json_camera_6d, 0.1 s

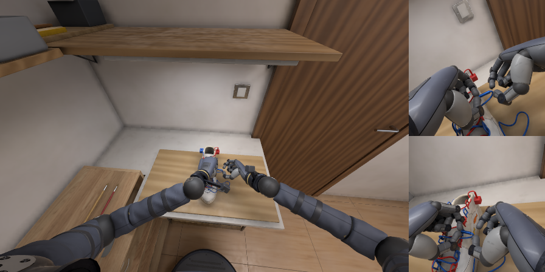R 87 168 660, -80 33 50, 18 -67 72, 5, tips 17 32 107, 18 62 108, 6 43 74, -10 40 67, -21 39 60. L 56 159 660, 31 40 86, -18 91 -36, 0, tips 18 -38 106, 19 -52 107, 7 -44 67, -10 -42 60, -21 -40 54. Base. Camera 1560, 0 -71 -70
{"right": {"position": [0.087, 0.168, 0.660], "rotation": [-0.570, -0.668, -0.478, 0.179, -0.669, 0.722], "gripper": 0.005, "thumb": [0.017, 0.032, 0.107], "index": [0.018, 0.062, 0.108], "middle": [0.006, 0.043, 0.074], "ring": [-0.010, 0.040, 0.067], "little": [-0.021, 0.039, 0.060]}, "left": {"position": [0.056, 0.159, 0.660], "rotation": [0.936, 0.041, -0.350, -0.177, 0.914, -0.364], "gripper": 0.000, "thumb": [0.018, -0.038, 0.106], "index": [0.019, -0.052, 0.107], "middle": [0.007, -0.044, 0.067], "ring": [-0.010, -0.042, 0.060], "little": [-0.021, -0.040, 0.054]}, "base": [0.000, 0.000, 0.000]}

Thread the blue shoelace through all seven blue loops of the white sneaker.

{"right": {"position": [0.087, 0.169, 0.661], "rotation": [-0.591, -0.657, -0.467, 0.179, -0.672, 0.718], "gripper": 0.005, "thumb": [0.017, 0.032, 0.107], "index": [0.018, 0.062, 0.108], "middle": [0.006, 0.044, 0.074], "ring": [-0.010, 0.040, 0.067], "little": [-0.021, 0.039, 0.060]}, "left": {"position": [0.056, 0.159, 0.660], "rotation": [0.935, 0.040, -0.352, -0.176, 0.914, -0.364], "gripper": 0.000, "thumb": [0.018, -0.040, 0.105], "index": [0.019, -0.050, 0.106], "middle": [0.007, -0.044, 0.067], "ring": [-0.010, -0.042, 0.060], "little": [-0.021, -0.040, 0.054]}, "base": [0.000, 0.000, 0.000]}
